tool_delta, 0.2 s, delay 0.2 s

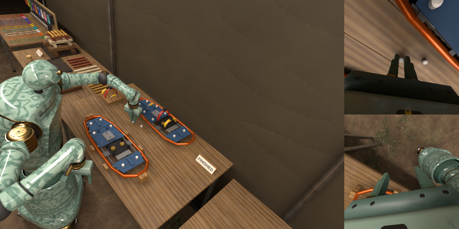R -298 877 560, 0 100 -1, -100 0 -1, 66. L -146 982 1120, 0 100 1, 91 0 -41, 15. Base. Camera 1829, 8 62 78, 99 -12 0

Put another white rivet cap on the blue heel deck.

R500500500 L439502463500500500486 B500500500
